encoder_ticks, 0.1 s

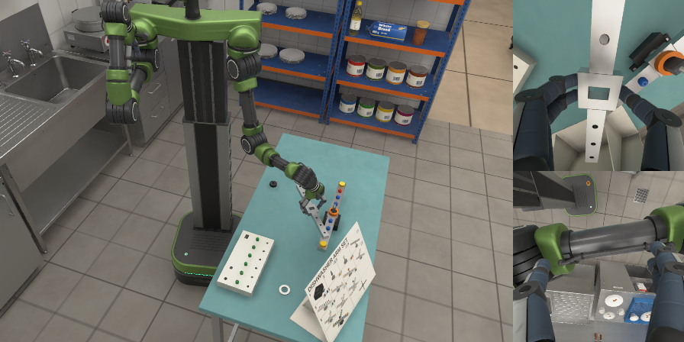R joints -4 81 128 -3 111 2, 254 -201 1659, 0 0 -100, 100 0 0, 126, tips 0 -75 146, 12 74 147, -12 74 147. L joints 43 8 94 -36 -86 -114, 374 581 1030, 1 -1 -100, -37 93 -1, 46, tips 0 32 144, 12 -31 146, -12 -31 146. Torso joints 844. Base. Camera 1689 402 2451, -73 -5 -68, -9 100 3
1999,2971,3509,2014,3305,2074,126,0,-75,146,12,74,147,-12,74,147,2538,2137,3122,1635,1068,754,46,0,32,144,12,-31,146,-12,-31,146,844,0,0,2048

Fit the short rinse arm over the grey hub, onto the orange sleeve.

1999,2971,3510,2015,3304,2074,126,0,-75,146,12,74,147,-12,74,147,2592,2231,2998,1591,972,922,31,0,5,136,12,-10,141,-12,-10,141,844,0,0,2048
